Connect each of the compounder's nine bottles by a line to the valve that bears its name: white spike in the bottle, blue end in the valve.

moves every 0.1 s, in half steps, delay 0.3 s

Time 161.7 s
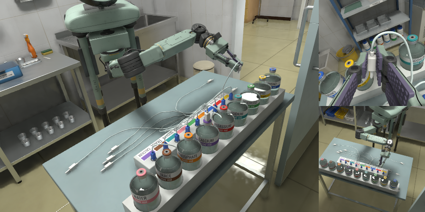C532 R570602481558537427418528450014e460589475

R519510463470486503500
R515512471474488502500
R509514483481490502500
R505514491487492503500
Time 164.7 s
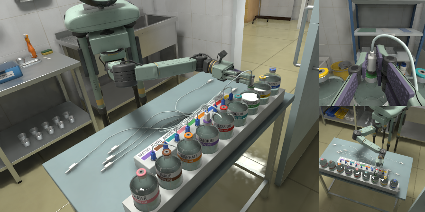C532 R577611466570505429429500430014e453597469

hold
hold
hold
hold
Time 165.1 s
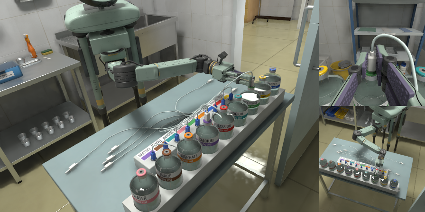C532 R577612465570506429429499430014e453597469

R498490501
R498486501
hold
hold
hold
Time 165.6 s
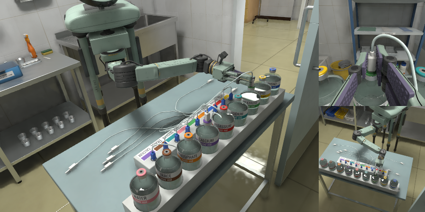C532 R577612465570506429429500430014e453597469

R500502500
R500506500499500498512
hold
hold
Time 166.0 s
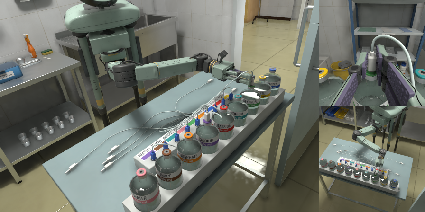C532 R577611465570506429429500430014e453596470

hold
R498506501
R490504510
R482500519500498500500
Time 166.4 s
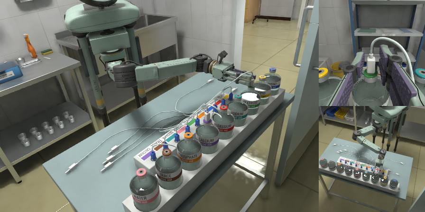C532 R577611465570505429429500430026e453597469

R476498518497492500500
R474500512494484502500
R463502501488476504500
R447504493484470502500
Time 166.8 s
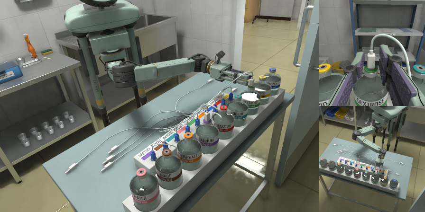C532 R575611468571505430430500429026e452597469

R430510488482466503500
R421514483481466505500
R414516478479468509500
R408518475479470511500
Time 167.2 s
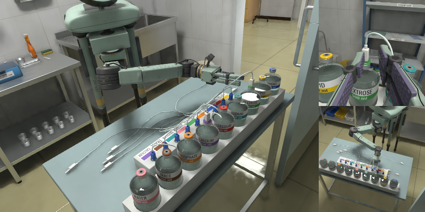C532 R565612468583500444444491418026e437596466

R402518475475470514500
R399518474477472516500
R396518474477476520500
R394518473477478523500
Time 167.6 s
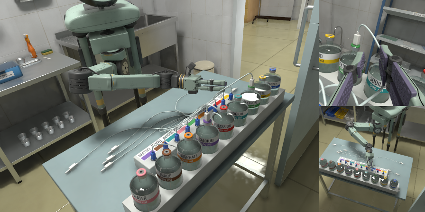C532 R547615464593499464465475410026e407597466

R394516473478480524500
R391518473479482529500
R392518475480484530500
R391516473482486532500
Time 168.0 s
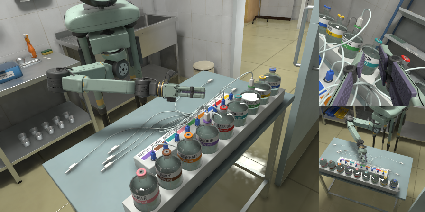C532 R525619459598508480485456411026e380597477

R395516475484488532500
R391516473484490535500
R392518472487490535500
R396518469490492536500e480460553
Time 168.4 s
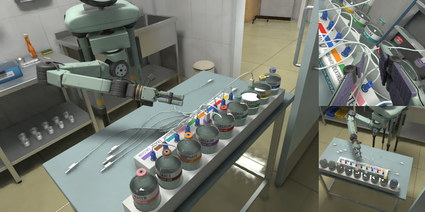C532 R499623453595530488508442419026e359593496

R392518467489492539500e484468545
R394518471491492537500e482496532
R394520468492492536500e486506521
R392522462492492539500e491506512
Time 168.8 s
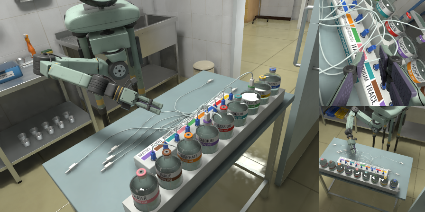C532 R479627448586550490526440424026e354588505

R395520462492492539500e494508505
R392520462495494539500e496512498
R397522461497494538500e502500496
R399522461497492538500e507494492
